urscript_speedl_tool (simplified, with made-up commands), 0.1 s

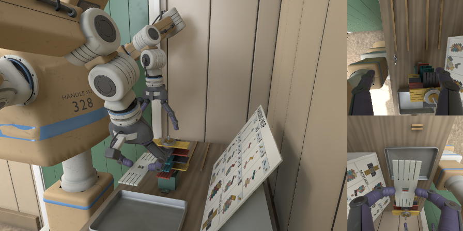R -74 273 473, 11 94 33, -95 0 31, 37, tips 0 -27 130, 0 27 130. L -64 281 799, 1 100 3, 96 0 -28, 126, tips 0 76 145, 0 -76 146. Base. Camera 465, 0 29 96, 100 0 0

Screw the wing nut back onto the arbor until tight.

right: speedl(in_tool([0.000, 0.000, 0.000, 0.00, 0.00, 0.00]), a=5)
right: rq_move(210)
right: set_thumb([0.000, 0.000, 0.000])
right: set_index([0.000, 0.000, 0.000])
left: speedl(in_tool([-0.017, -0.102, 0.196, 0.00, -0.16, -0.05]), a=5)
left: rq_move(0)
left: set_thumb([0.000, 0.000, 0.000])
left: set_index([0.000, 0.000, 0.000])
set_base([0.000, 0.000, 0.00])
